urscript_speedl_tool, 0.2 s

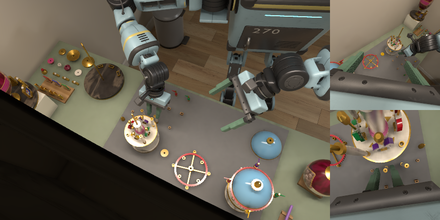R -134 941 412, -16 94 -31, -89 0 46, 28. L 94 684 305, -75 64 -16, -20 1 98, 110. Base. Camera 1051, -9 91 41, 100 9 0

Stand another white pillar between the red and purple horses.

speedl(in_tool([-0.026, -0.004, 0.076, 0.00, 0.00, 0.00]), a=5) # right
rq_move(190) # right
speedl(in_tool([0.000, 0.000, 0.000, 0.00, 0.00, 0.00]), a=5) # left
rq_move(0) # left
set_base([0.000, 0.000, 0.00])
